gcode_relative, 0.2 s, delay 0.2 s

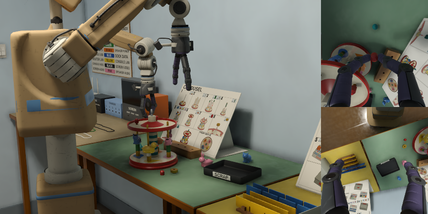R 389 -128 1159, 0 0 -100, 0 100 0, 126, tips 0 -74 146, 0 74 147. L 400 425 946, -1 0 -100, 76 65 -1, 12, tips 0 14 146, 0 -14 146. Base. Camera -28 -1507 1356, 24 95 -18, 97 -25 -3

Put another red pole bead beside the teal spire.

T2 G91 G1 X-0.5 Y0.6 Z-45.0 A0.0 B0.0 C0.0 S0.0
